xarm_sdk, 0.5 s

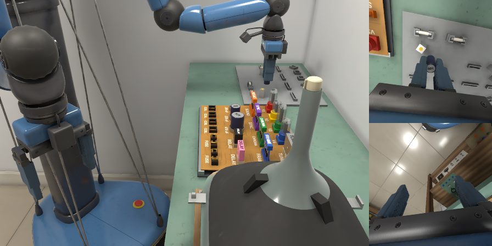R 357 -301 862, 0 0 -100, 14 99 0, 94. L 473 417 827, 0 1 -100, -49 87 1, 18. Base. Camera 782 -547 1221, -48 72 -51, 84 55 -2
right.set_servo_cartesian([357.1, -301.4, 861.6, 179.8, 0.0, 171.7])
right.set_gripper_position(850)
left.set_servo_cartesian([472.6, 417.4, 826.5, 179.6, 0.4, -150.7])
left.set_gripper_position(165)
base.move(0.0, 0.0, 0.0)

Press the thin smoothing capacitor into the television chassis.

right.set_servo_cartesian([357.2, -301.3, 861.6, 179.8, 0.0, 171.7])
left.set_servo_cartesian([446.9, 293.3, 835.0, 179.8, 0.1, -150.7])
left.set_gripper_position(0)
base.move(0.1, 0.0, 0.0)
